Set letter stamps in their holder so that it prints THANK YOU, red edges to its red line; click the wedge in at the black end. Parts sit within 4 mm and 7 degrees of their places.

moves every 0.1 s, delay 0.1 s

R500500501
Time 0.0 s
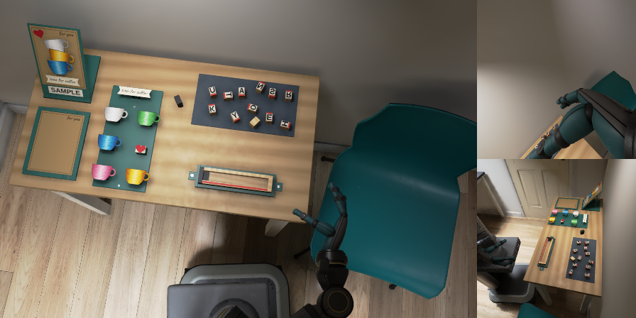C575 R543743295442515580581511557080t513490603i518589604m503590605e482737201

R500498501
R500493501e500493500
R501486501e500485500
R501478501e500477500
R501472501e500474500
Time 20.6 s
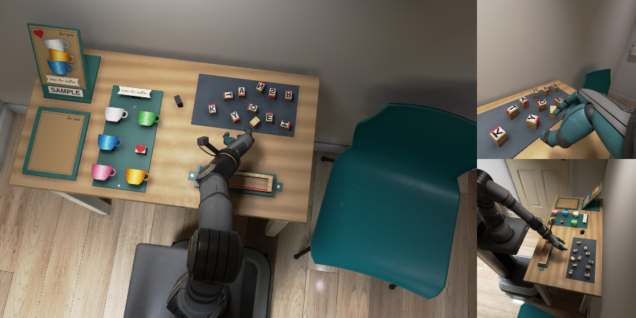C575 R502796351485576564597500523020t512516604i512562605m506537562e491700266

R511503515499526500500
R511505518499525500500e509517530
R511507521498525500500e511521533
R510508521499525501500
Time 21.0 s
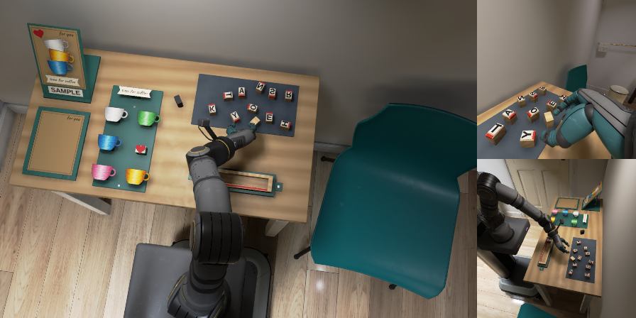C575 R506797357502577564600500497020t512516604i512562605m506537562e493705275

R509509519499526501500
R507508515499523500500
R505507510499519500500
R503504506499512500500
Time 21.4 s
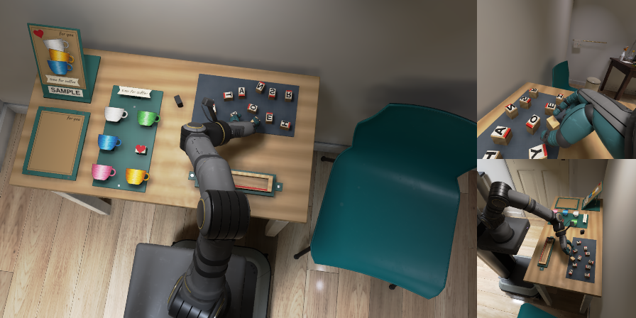C575 R509800362519578560595500470020t512516604i512562605m506537562e495713285

hold
R501500501500502500500
hold
hold
R500500500
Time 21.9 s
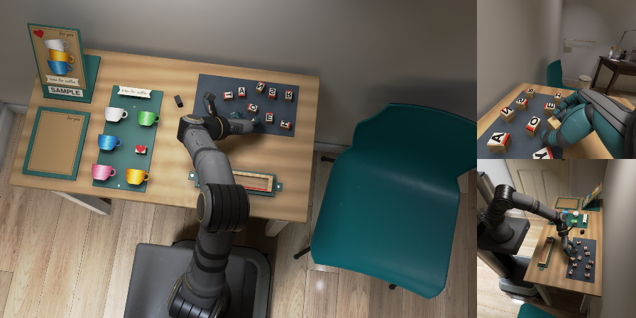C575 R510801363522578559594500465020t512516604i512562605m506537562e494714287

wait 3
R505501512
R509502523
R510504527
R508507521
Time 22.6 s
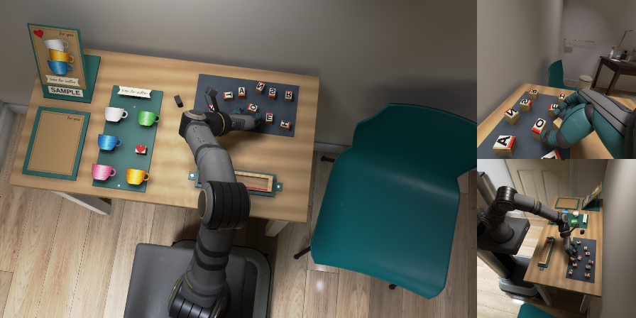C575 R512801368522578559594500465020t512516604i512562605m506537562e495718290

R505510512
R503513505
R501514502
R500513500t500503500i500497500
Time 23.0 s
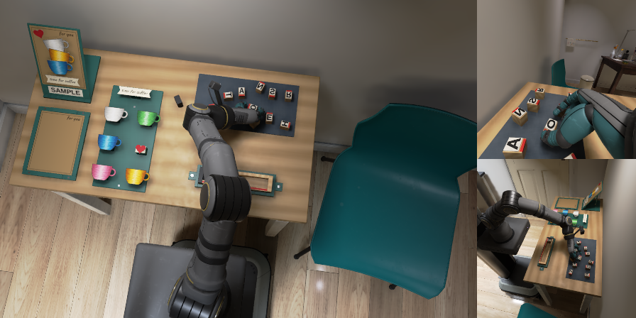C575 R513805371522578559594500465020t512516604i512562605m506537562e495721293

R500510500t500505500i500495500
R500506500i500495500
Rt500504500i500495500
Rt500504500i500495500
